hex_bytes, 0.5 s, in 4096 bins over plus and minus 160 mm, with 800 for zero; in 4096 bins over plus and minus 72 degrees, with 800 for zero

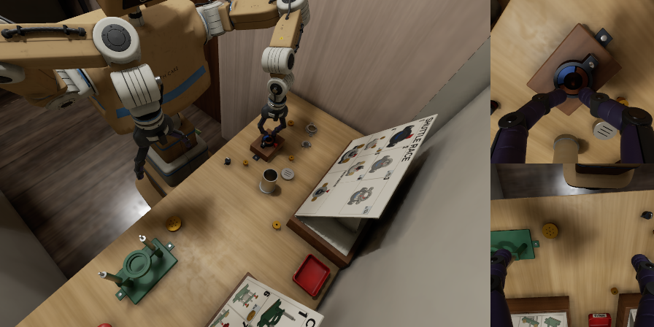R -178 546 351, 0 100 0, 72 0 69, 126, tips 0 -74 146, 0 74 147. L 137 731 603, 0 100 0, 100 0 8, 12, tips 0 15 146, 0 -14 146. Base. Camera 832, 5 85 53, 100 -6 0

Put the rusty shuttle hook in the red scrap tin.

7FF7FC8018008008000008008008008008008007FE80C9298038037F3E52800800800800800800800800800
